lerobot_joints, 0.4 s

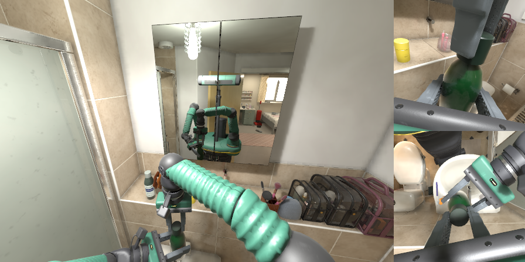R joints 1 23 42 74 -16 89 -136, 457 14 1364, 0 0 -100, 8 100 0, 34. L joints 4 15 0 134 -84 -61 32, 464 -3 1268, 38 -85 -37, -91 -41 -1, 57. Torso joints 824. Base. Camera 126 -12 1852, 93 -13 -35, -14 -99 0
{"right_j1.pos": 0.9, "right_j2.pos": 23.3, "right_j3.pos": 42.3, "right_j4.pos": 73.5, "right_j5.pos": -15.6, "right_j6.pos": 88.7, "right_j7.pos": -135.9, "right_grip.pos": 31, "left_j1.pos": 3.9, "left_j2.pos": 15.0, "left_j3.pos": 0.2, "left_j4.pos": 134.5, "left_j5.pos": -84.1, "left_j6.pos": -61.0, "left_j7.pos": 32.4, "left_grip.pos": 52, "t1.pos": 824.2, "forward.pos": 0.0, "left.pos": 0.0, "turn_left.pos": 0.0}

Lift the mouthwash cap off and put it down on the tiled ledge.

{"right_j1.pos": 2.3, "right_j2.pos": 23.9, "right_j3.pos": 45.2, "right_j4.pos": 72.2, "right_j5.pos": -16.9, "right_j6.pos": 90.3, "right_j7.pos": -150.9, "right_grip.pos": 0, "left_j1.pos": 3.9, "left_j2.pos": 14.8, "left_j3.pos": 0.2, "left_j4.pos": 134.4, "left_j5.pos": -84.3, "left_j6.pos": -60.8, "left_j7.pos": 32.9, "left_grip.pos": 43, "t1.pos": 824.2, "forward.pos": 0.0, "left.pos": -0.1, "turn_left.pos": 0.0}
